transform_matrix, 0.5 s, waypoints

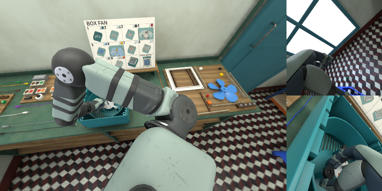R 472 -138 62, 0 0 -100, 29 -96 0, 31, tips 12 17 105, 20 61 105, 5 61 105, -8 33 53. L 141 589 169, 0 0 -100, -63 -78 0, 81, tips 13 10 103, 18 -89 104, 3 -89 105, -11 -90 102. Base. Head -57 57. Camera 91 -56 639, 29 -46 -84, -84 -54 0
right matrix: 0.957 0.289 0.001 0.472 0.289 -0.957 0.004 -0.138 0.002 -0.003 -1.000 0.062; gripper: 0.031; thumb: 0.012 0.017 0.105; index: 0.020 0.061 0.105; middle: 0.005 0.061 0.105; ring: -0.008 0.033 0.053
left matrix: 0.778 -0.628 0.000 0.141 -0.628 -0.778 -0.003 0.589 0.002 0.002 -1.000 0.169; gripper: 0.081; thumb: 0.013 0.010 0.103; index: 0.018 -0.089 0.104; middle: 0.003 -0.089 0.105; ring: -0.011 -0.090 0.102
base: 0.000 0.000 0.000
head: -1.000 0.999

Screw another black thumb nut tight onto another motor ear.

right matrix: 0.246 0.969 0.000 0.472 0.969 -0.246 0.004 -0.137 0.003 -0.001 -1.000 0.064; thumb: 0.013 0.017 0.105; ring: -0.008 0.034 0.055
